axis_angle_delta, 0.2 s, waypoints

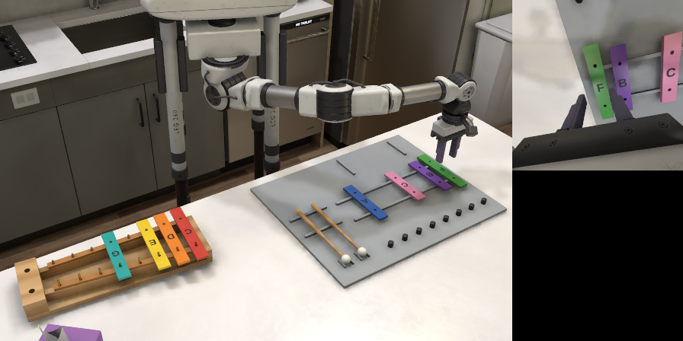R 433 615 74, 0 2 -100, 37 -93 -2, 42. Base. Camera 1745 -128 1041, -80 11 -59, 14 99 0

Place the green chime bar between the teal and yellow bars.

position: 0.1 0.0 -1.0; rotation: 0.96 -0.18 -0.20 0.2
base: 0.0 0.0 0.0
